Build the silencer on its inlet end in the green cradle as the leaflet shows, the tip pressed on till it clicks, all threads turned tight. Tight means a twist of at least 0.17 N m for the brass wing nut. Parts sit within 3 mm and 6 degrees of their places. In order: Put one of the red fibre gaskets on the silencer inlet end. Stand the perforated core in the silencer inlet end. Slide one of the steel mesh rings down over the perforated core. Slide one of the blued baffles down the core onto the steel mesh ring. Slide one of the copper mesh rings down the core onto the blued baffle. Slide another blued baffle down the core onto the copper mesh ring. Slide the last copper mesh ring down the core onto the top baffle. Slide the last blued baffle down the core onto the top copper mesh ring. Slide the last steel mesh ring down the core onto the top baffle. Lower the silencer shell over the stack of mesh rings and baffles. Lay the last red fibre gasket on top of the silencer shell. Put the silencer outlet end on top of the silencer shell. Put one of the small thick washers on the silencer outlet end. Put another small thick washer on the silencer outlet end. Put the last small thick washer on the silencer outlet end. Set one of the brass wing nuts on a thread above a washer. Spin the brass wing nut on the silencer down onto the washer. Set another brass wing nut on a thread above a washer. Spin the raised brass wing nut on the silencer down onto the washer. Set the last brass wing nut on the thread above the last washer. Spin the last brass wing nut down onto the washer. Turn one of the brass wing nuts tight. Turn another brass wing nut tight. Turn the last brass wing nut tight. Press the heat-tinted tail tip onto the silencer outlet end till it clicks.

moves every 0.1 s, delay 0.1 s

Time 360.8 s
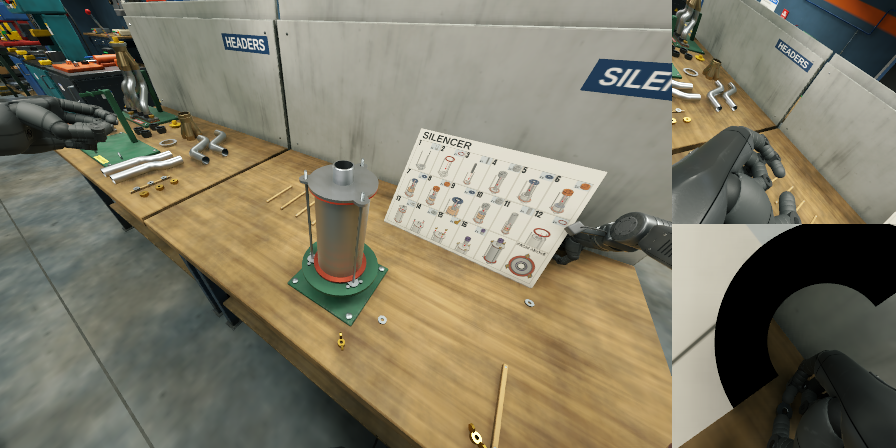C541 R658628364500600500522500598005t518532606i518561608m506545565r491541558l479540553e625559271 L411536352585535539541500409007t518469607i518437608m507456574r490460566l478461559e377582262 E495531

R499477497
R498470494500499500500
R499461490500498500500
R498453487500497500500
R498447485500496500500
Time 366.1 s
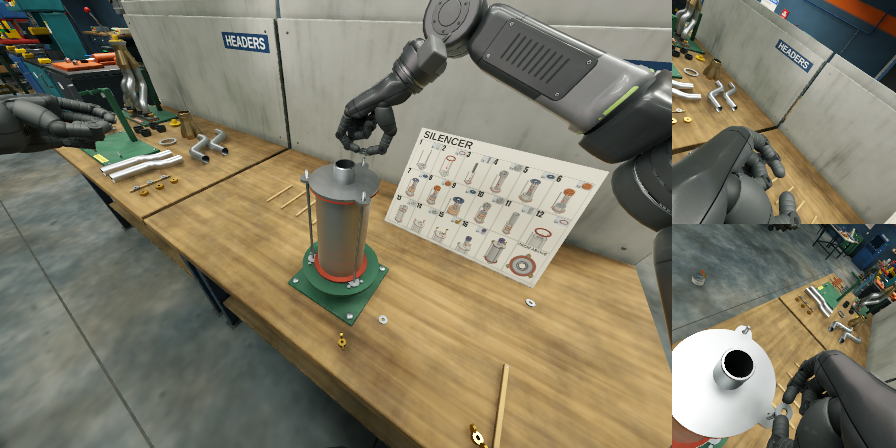C541 R513551360500600500406500535005t518532607i518560607m506545564r490543557l478541552e587527300 L411536352585534539541500409007t518469607i518437608m507456574r490460566l478461559e377582262 E495531

R502499499
hold
hold
R501500498497500500500e496496500
R501500498495500500500e493497502
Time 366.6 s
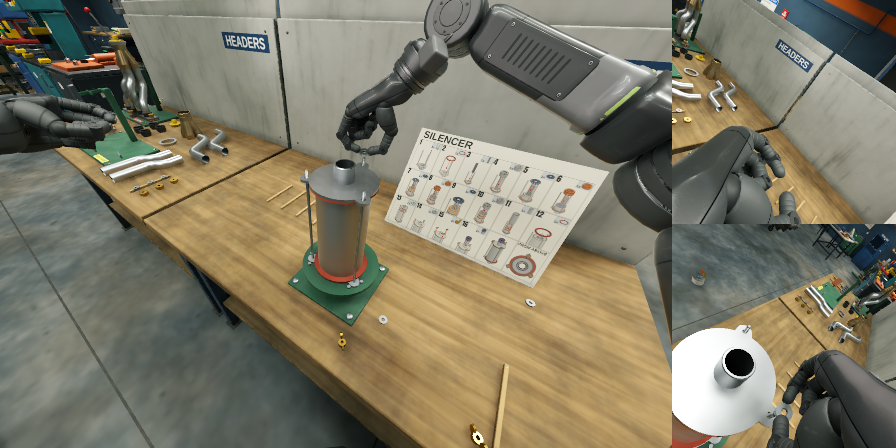C541 R514551360500600499406500535005t518532607i518560607m506545564r490543557l478541552e587527300 L411536352585534539541500409007t518469607i518437608m507456574r490460566l478461559e377582262 E495531

R501500498493500500500
R501502498492499501500
R501501498493500501500
R501501497495500501500
R501500497497500500500
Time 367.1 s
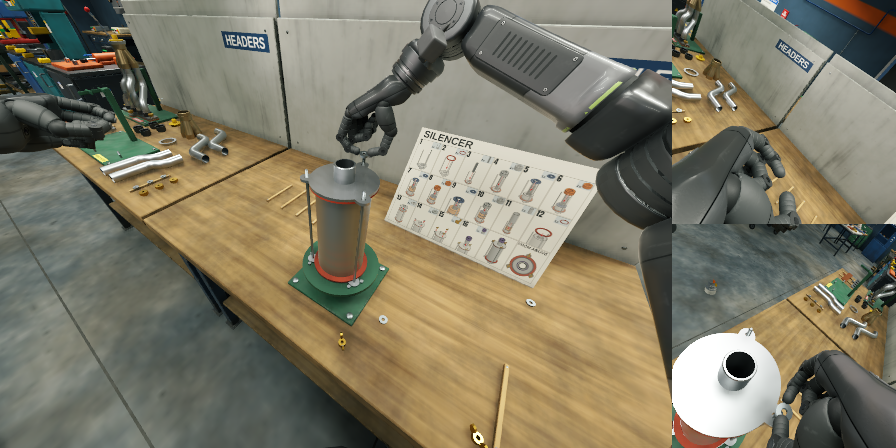C541 R513552358499599487406504535005t518532607i518560607m506545564r490543557l478541552e583527301 L411536352585534539541500409007t518469607i518437608m507456574r490460566l478461559e377582262 E495531

hold
hold
hold
R502501500
R502503500501500501500
R501504500
